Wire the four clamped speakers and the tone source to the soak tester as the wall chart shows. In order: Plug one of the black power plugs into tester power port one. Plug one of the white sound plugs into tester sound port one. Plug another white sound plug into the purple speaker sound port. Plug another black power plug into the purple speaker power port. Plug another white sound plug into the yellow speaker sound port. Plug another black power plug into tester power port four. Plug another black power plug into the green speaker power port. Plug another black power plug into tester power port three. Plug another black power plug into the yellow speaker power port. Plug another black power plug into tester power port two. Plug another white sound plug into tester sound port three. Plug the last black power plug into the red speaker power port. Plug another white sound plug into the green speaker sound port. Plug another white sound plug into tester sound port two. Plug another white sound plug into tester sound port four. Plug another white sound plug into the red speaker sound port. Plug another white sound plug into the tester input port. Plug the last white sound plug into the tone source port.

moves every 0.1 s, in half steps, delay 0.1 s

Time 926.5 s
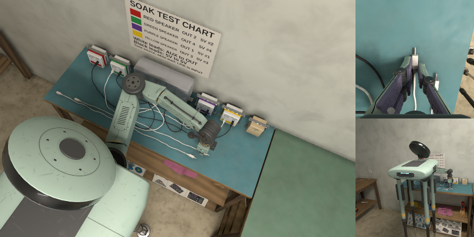C564 R551801352503600499458500409010e472740400

hold
R496482503
R487464510500498500500
R470454529500482500500
R453454548500466500500
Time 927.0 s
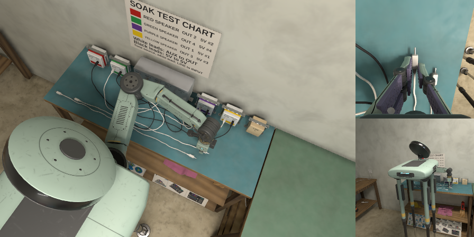C564 R550796354504600499459500409010e470738400

R436456569500448500500e405472498
R426462582500440500500e392472492
R421462589498434500500e388476485
R422462587498434502500e398478479
R421462589500434502500e403476472
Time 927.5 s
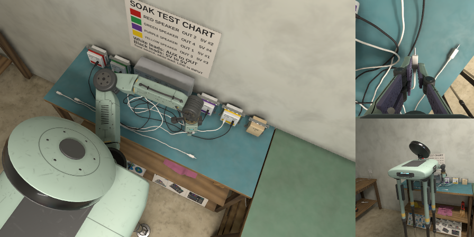C564 R532785374505600500510500400010e445732400

R422460587500436502500e412476469
R423460589500434502500e418478466
R422462587500434500500e428482464
R424466584502436500500e438478463
R431472577502438502500e450478467
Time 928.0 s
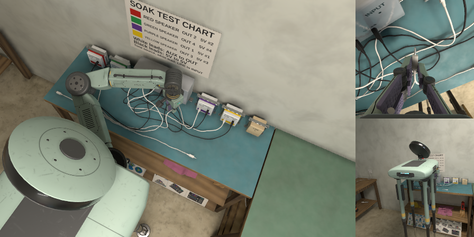C564 R511775398504600502565499424010e422727392

R445496567500444502500e466488477
R462520556500452500500
R483528545500466500500
R497522535502480500500
R508512529502492502500
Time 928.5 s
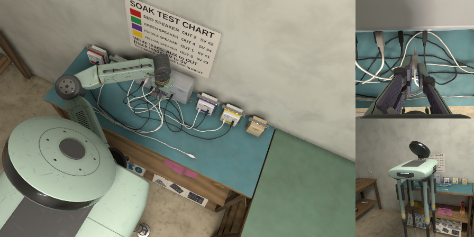C564 R501776413502600503590499457010e413725387

R510506523
R506502515500500500500
hold
R500500500
hold
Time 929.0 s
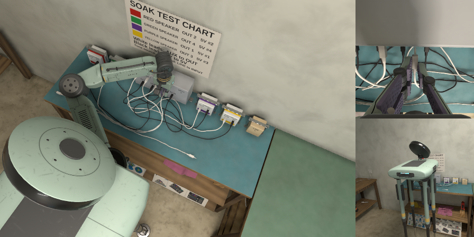C564 R503778417502600504591500459010e416726389

hold
R500500502
R501500506
R503500510
R505500509
R506500511
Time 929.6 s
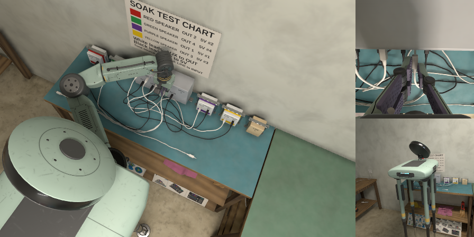C564 R503778419502600504591500459010e416727389

R506500513
R506500515
R509500517e509494503
R509500517
R509500519
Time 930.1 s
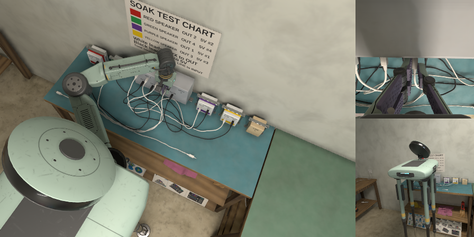C564 R504777421501600502591500459010e419726390

hold
hold
R503500504
R500502498
hold
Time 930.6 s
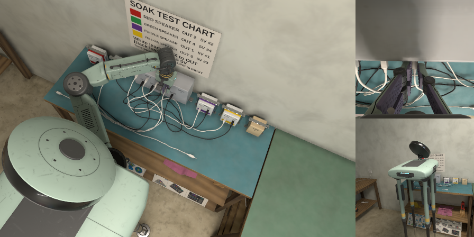C564 R505778422501600503591500459010e420726390

R500500498
R500500498500500500500
hold
R500500498500500500510
hold
hold
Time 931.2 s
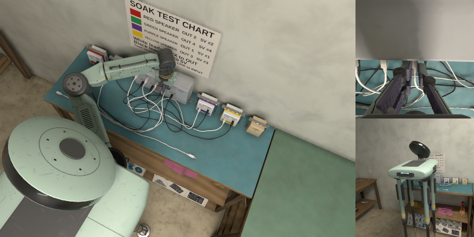C564 R505778422502600504591500460013e419726390

hold
R500496500
R497482494
R492466487500500500532
R474462476500494500500
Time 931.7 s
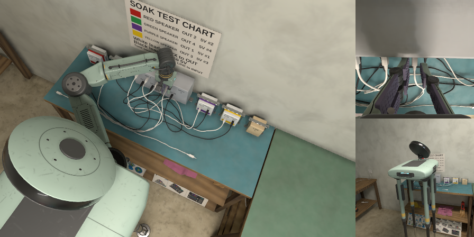C564 R504775421502600504591500459020e418726390

R451466469500484500500e454478465
R415484475500466500500e431482448
R391500488498450500500e417490436
R378508496498442500500e414498428
R377508501498442500500e420502425
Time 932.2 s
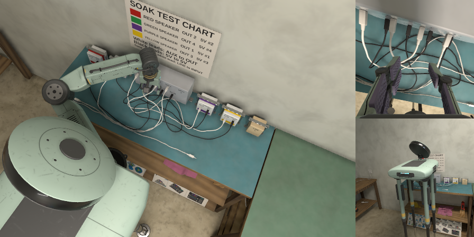C564 R485770416501600505599499487052e404721379

R379514500498444500500e428504424
R381518500498448500500e436504423
R378524498498450500500
R378524498498452502500
R381526500500452502500
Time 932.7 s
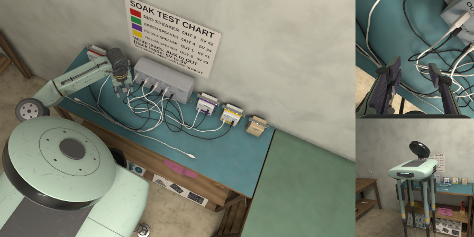C564 R453775416500600504594499535052e385723359

R383526500500452502500e463508429
R380526498500454500500e469508432
R382524498498454500500e474508437
R381526500498452500500e477514443
R381526500500454502500e482514450
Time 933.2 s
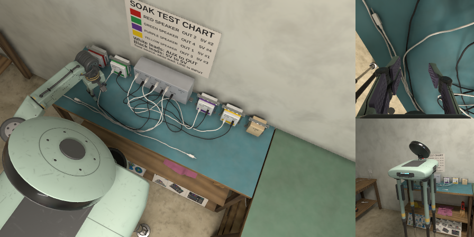C564 R421781417498600502570499571052e374727341

R389526499500456502500e485512458
R395526500500458502500e489510465
R429528499500472502500
R462528500500486502500
R484518500500494500500
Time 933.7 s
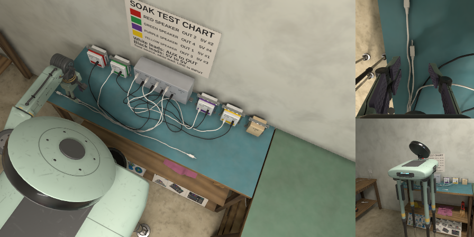C564 R396789417497600501543500590052e370731330

hold
hold
R500500500500500502500
hold
R500502500500500500468
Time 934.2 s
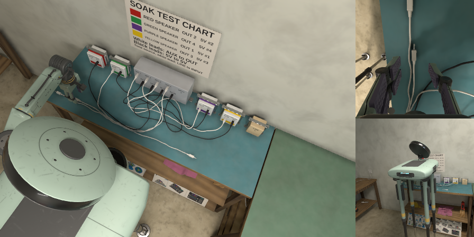C564 R395790417497600501541500591052e370732330

R502514500
R500526498
R500534498
R498536498
R498532500
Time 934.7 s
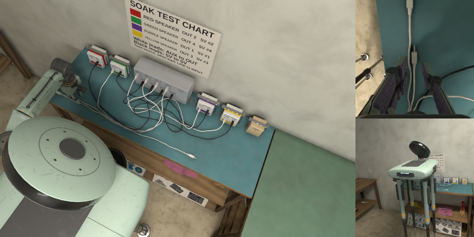C564 R395796417497600501541500591024e369734330

R500526500e500504502
R500516500
hold
hold
R500500500500500500480
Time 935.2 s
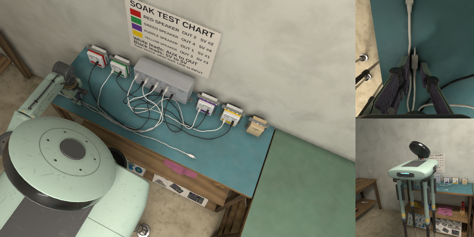C564 R395801417497600501541500591020e369736330

hold
hold
hold
hold
hold
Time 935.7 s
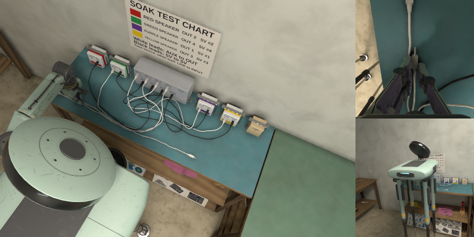C564 R395801417497600501541500591010e369736330

hold
hold
hold
hold
R504480501
R509462505500504500500
